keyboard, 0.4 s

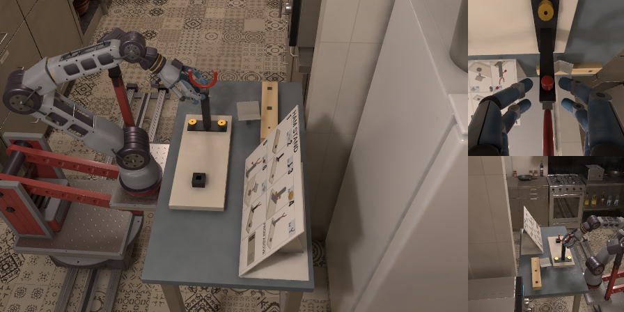R -132 930 1064, 74 67 -5, 7 0 100, 38, tips 18 -27 147, 18 27 147, -18 32 147, -18 -33 147. Base. Camera 1121, -1 76 65, 100 2 0

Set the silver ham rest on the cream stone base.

> a39 w3 middle 0 -4 0 ring 0 4 0
